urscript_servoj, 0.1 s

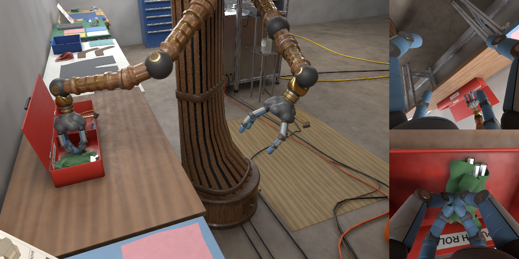R joints 95 55 81 63 -46 -86 -71, -316 -827 892, 13 -11 -99, 4 -99 12, 5, tips 0 -14 176, 10 0 173, 0 10 174, -9 0 173. L joints -49 60 -34 27 65 -75 -169, 407 -547 990, -44 -39 -81, 69 -72 -2, 160, tips 0 89 179, 90 0 179, 0 -90 179, -90 0 179. Torso joints 529. Base. Camera 643 -1505 1599, -41 76 -51, 89 46 -3
servoj([1.6514, 0.9620, 1.4162, 1.1075, -0.8049, -1.5037, -1.2456]) # right
rq_move(249) # right
set_thumb([0.000, -0.014, 0.176]) # right
set_index([0.010, 0.000, 0.173]) # right
set_middle([0.000, 0.010, 0.174]) # right
set_ring([-0.009, 0.000, 0.173]) # right
servoj([-0.8487, 1.0392, -0.5907, 0.4715, 1.1346, -1.3054, -2.9577]) # left
rq_move(47) # left
set_thumb([0.000, 0.089, 0.179]) # left
set_index([0.090, 0.000, 0.179]) # left
set_middle([0.000, -0.090, 0.179]) # left
set_ring([-0.090, 0.000, 0.179]) # left
set_torso([0.529])
set_base([0.000, 0.000, 0.0000])

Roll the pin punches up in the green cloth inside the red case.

servoj([1.6760, 0.9678, 1.4369, 1.1048, -0.7684, -1.5233, -1.2825]) # right
rq_move(255) # right
set_thumb([0.000, 0.002, 0.166]) # right
set_index([-0.009, 0.000, 0.160]) # right
set_middle([0.000, -0.010, 0.160]) # right
set_ring([0.009, 0.000, 0.160]) # right
servoj([-0.8483, 1.0385, -0.5910, 0.4732, 1.1342, -1.3056, -2.9566]) # left
set_thumb([0.000, 0.090, 0.179]) # left
set_index([0.090, 0.000, 0.178]) # left
set_middle([0.000, -0.089, 0.178]) # left
set_ring([-0.090, 0.000, 0.178]) # left
set_base([0.000, 0.000, -0.0002])
